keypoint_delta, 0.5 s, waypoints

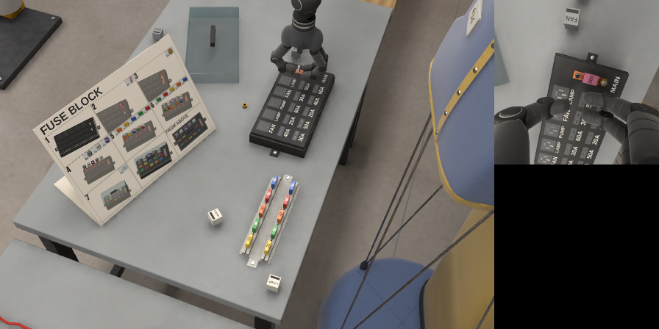R 147 1168 1154, 0 100 0, 99 0 -17, 19, tips 0 -22 159, 15 20 160, -15 20 160. Base. Camera 1251, 0 81 58, 100 0 0

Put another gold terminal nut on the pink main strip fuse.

R439509482519499528480499472t500500500i500500500m500500500 B500500500
